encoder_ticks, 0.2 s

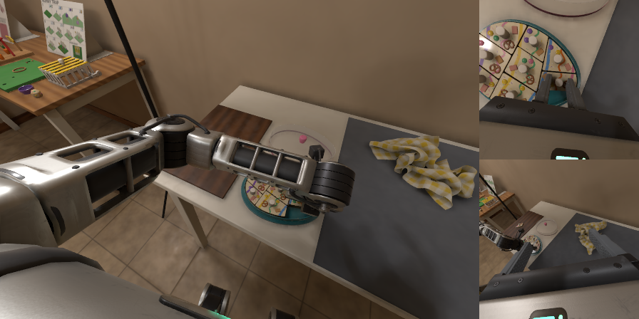R joints -15 60 72 119 -70 90 -15, 325 -406 385, 75 49 -44, 54 -84 0, 110. L joints 65 3 -92 99 -139 92 92, 396 -73 37, 41 -2 -91, -5 -100 0, 28. Torso joints 406. Base. Head 17 49. Camera 114 23 476, 62 19 -76, 29 -96 0
1882,2728,2872,3408,1255,3075,1874,110,2785,2087,1005,3169,462,3090,3093,28,406,0,0,2048,2240,2609

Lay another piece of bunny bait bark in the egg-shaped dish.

1882,2728,2872,3407,1255,3075,1874,110,2785,2087,1005,3169,461,3089,3093,34,406,0,0,2048,2239,2608
